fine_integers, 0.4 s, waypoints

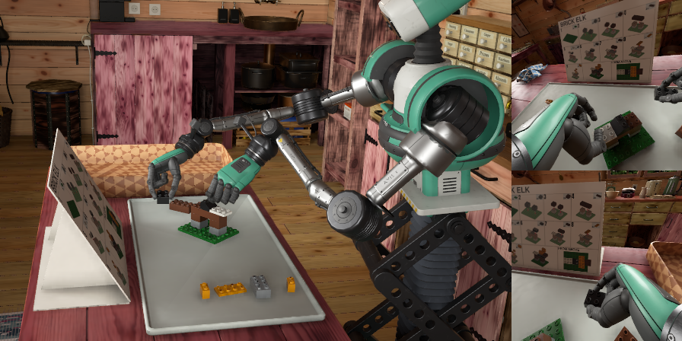R 662 -169 76, -2 60 -80, 100 3 0, 15, tips 15 25 124, 15 65 126, 7 45 62, -10 43 56, -22 42 51. L 513 -52 105, 24 -25 -94, -71 -70 0, 7, tips 17 -31 107, 18 -63 108, 6 -43 74, -10 -40 66, -21 -39 60. Base. Camera 556 1507 711, -8 -95 -32, -100 7 4
66240,-16871,7644,-18208,-18693,-6122,1512,1477,2512,12396,1550,6525,12557,693,4524,6248,-975,4281,5616,-2219,4199,5087,51269,-5216,10459,27317,-11436,4902,710,1749,-3098,10686,1782,-6275,10791,636,-4341,7441,-995,-4004,6575,-2116,-3915,5981,0,0,0

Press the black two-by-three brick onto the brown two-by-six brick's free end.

61544,-14142,10093,-13185,-21677,-4448,1,1717,5244,11438,1981,3803,11449,695,4526,6240,-982,4294,5612,-2190,4208,5090,51253,1523,10180,24169,-17407,4216,2676,1656,-1773,10622,1632,-7498,10799,628,-4354,7392,-1000,-4002,6579,-2092,-3918,5993,6,2,0
